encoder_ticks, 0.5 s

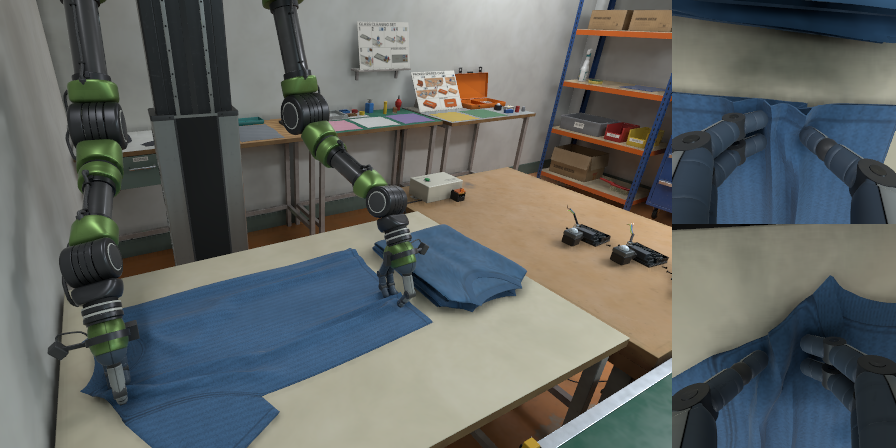R joints 6 15 54 13 -30 159, 586 -266 17, -1 -3 -100, -99 -11 1, 28, tips 0 -23 144, 12 23 146, -12 22 146. L joints 16 10 61 14 -33 158, 546 337 18, -2 0 -100, 100 6 -2, 28, tips 0 23 145, 12 -23 146, -12 -22 146. Torso joints 811. Base. Camera 1237 -155 623, -81 39 -44, 42 91 2
2117,2217,2663,2190,1701,3853,28,0,-23,144,12,23,146,-12,22,146,2228,2162,2741,2211,1669,3848,28,0,23,145,12,-23,146,-12,-22,146,811,0,0,2048

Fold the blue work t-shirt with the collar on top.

2119,2201,2682,2192,1696,3850,0,0,-1,138,12,3,141,-12,2,141,2230,2150,2755,2212,1664,3847,0,0,1,138,12,-4,141,-12,-4,141,811,0,0,2048
